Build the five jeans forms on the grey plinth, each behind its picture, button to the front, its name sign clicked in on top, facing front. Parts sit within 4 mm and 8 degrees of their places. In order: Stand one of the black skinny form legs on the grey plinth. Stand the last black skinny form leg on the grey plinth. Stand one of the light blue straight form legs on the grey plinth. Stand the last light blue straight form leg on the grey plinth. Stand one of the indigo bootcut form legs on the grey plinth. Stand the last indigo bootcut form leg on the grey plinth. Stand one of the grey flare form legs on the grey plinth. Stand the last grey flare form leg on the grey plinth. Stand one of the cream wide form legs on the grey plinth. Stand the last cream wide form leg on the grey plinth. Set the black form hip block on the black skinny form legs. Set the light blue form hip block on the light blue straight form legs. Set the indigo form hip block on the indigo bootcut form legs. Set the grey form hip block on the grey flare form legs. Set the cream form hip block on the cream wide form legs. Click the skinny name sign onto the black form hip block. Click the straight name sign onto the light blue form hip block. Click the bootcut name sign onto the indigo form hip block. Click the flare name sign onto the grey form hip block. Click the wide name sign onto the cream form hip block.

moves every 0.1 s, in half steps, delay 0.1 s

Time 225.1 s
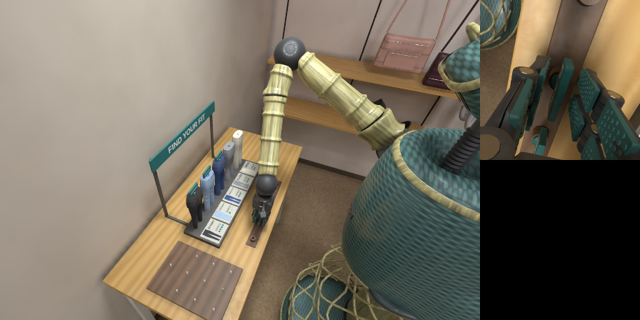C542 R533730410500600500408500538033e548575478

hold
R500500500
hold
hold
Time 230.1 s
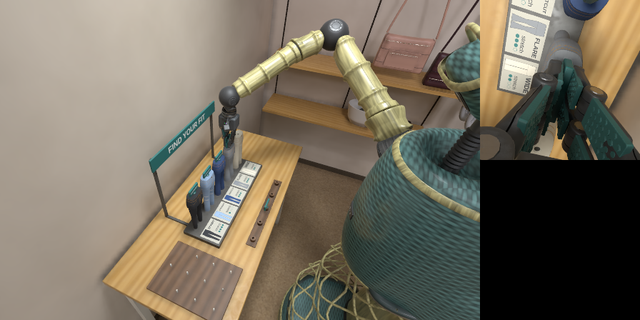C542 R494678479500600500408500539007e596567514

R500500500
R500500500
hold
R500486498
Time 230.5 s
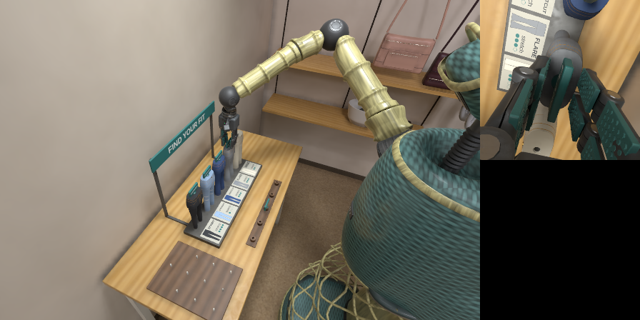C542 R494678480500600500408500539033e596567514

R500464498
R505444495e523484501
R514434487
R527446472
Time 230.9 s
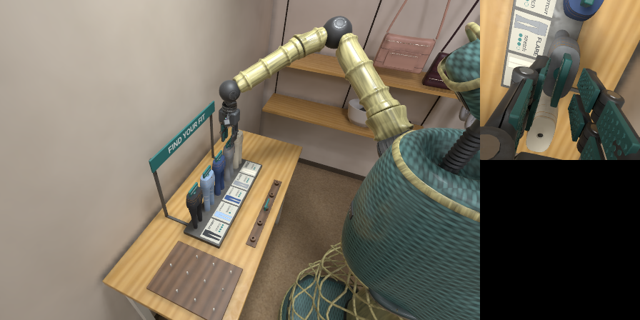C542 R496667478500600500408500539033e601563514

R545470451
R560496438e529482500
R567512432e525488501
R567530432
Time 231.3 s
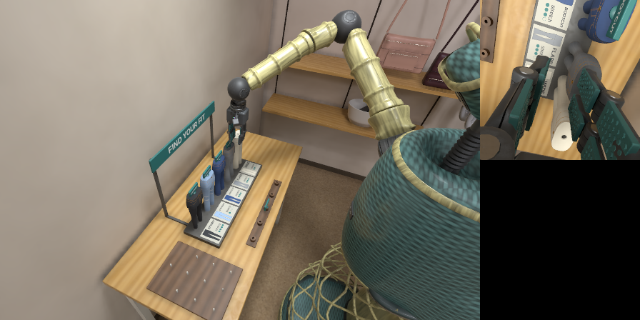C542 R507665466500600501408499539033e606558513

R564544435
R557560441
R550570448e477508497
R545580453e467516499
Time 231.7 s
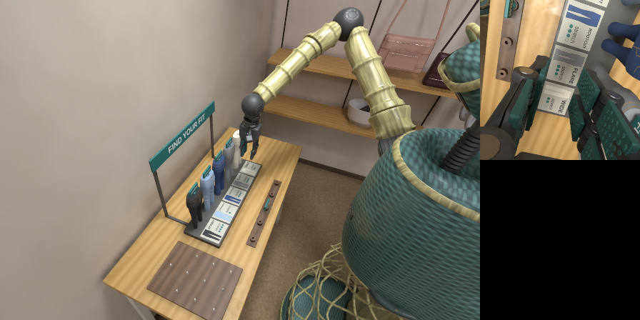C542 R519677453500600501408500539033e604557511

R540584459
R538586459
R540584459e448518487
R542584458e444524486
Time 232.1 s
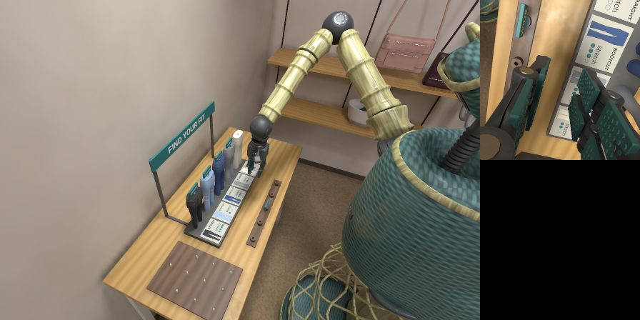C542 R528696444500600501408500539033e593560509

R540584459e438524481
R540582459e433526476
R542578456e433530476
R540564459e440532476
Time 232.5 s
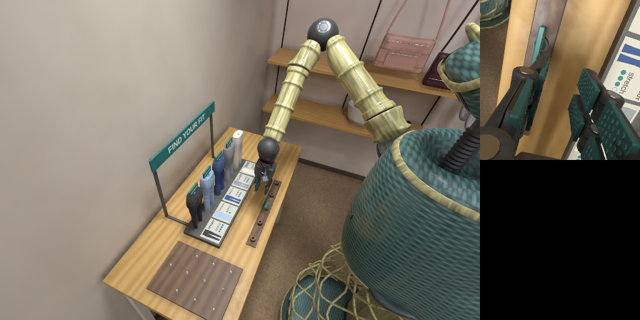C542 R537713435500600501408500539033e579566503

R532546468
R520528481498500500500
R510512492
hold
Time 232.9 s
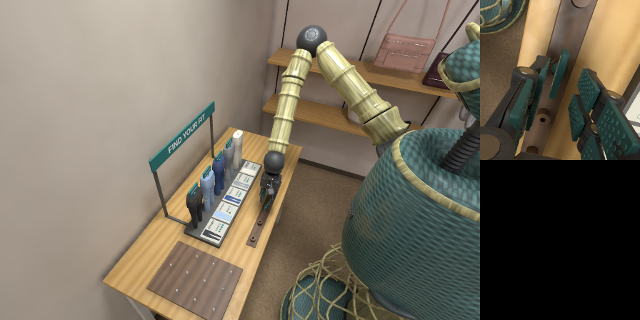C542 R542721430500600500408500539033e572570501

hold
hold
R498520498
R498540498
R500548500
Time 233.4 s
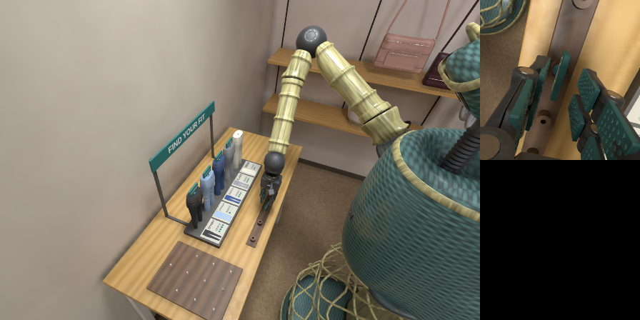C542 R542722430500600500408500539033e571571501

R500540500
R502522500
Re499510504
hold
